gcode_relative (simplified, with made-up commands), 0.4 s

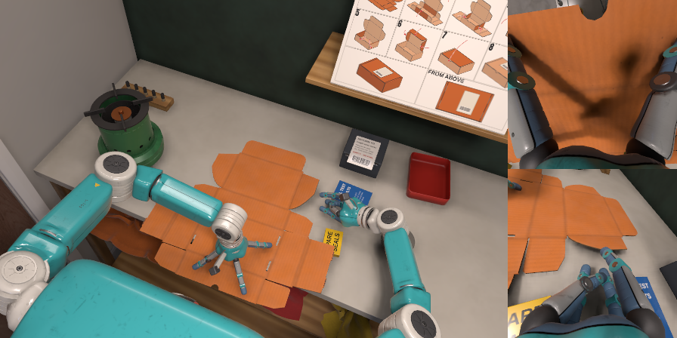R 620 -167 902, 26 84 -47, 77 -47 -42, 0, tips 0 20 113, 25 0 131, 0 24 131, -13 0 130. L 385 16 846, 3 0 -100, -65 76 -2, 126, tips 0 105 99, 104 0 100, 0 -105 99, -105 0 99. Base. Camera -75 -228 1945, 56 23 -80, 39 -92 1

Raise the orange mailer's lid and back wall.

T1 G91 G1 X-6.3 Y-29.3 Z-1.7 A0.0 B-0.1 C-2.6 S0.0
T1 M100 (index) -4.3 0.0 -1.0
T2 G91 G1 X-6.8 Y-0.6 Z0.0 A-0.1 B-0.3 C-4.5 S126.1
T2 M100 (index) 0.6 0.0 -0.9
